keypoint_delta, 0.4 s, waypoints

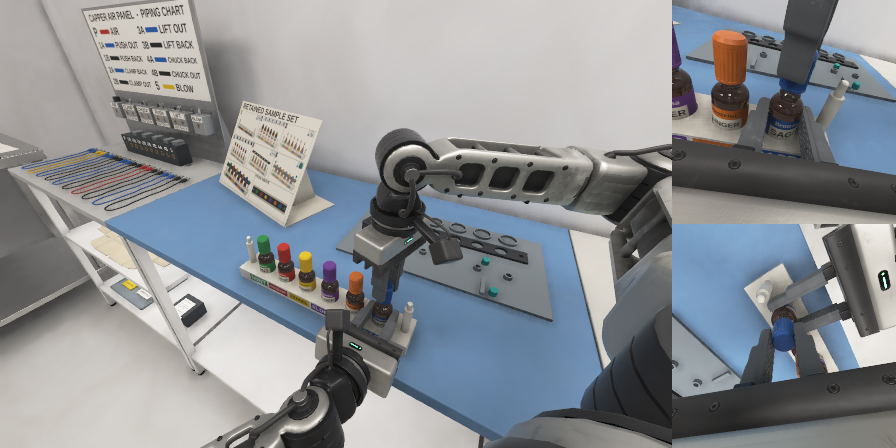R 79 318 303, 0 100 0, -73 0 -68, 22. L 77 377 300, 50 17 85, 86 0 -51, 31. Base. Camera 422, 0 55 84, 100 0 0

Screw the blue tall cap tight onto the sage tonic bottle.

R500504501489500469511500531 L500500500474500515527500484 B500500500
